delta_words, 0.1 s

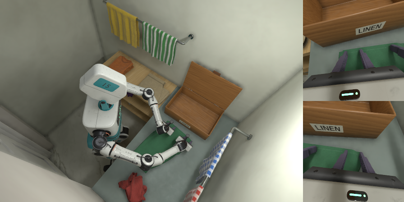R 383 1481 504, 45 76 47, 72 0 -69, 48. L 250 1482 630, 45 77 46, 72 -1 -69, 48. Base. Camera 2303, 4 86 51, 100 -5 0

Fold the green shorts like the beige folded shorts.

R right 1 down 3 away 1 tipaway 0 L right 1 down 3 away 1 tipaway 0 B500500500
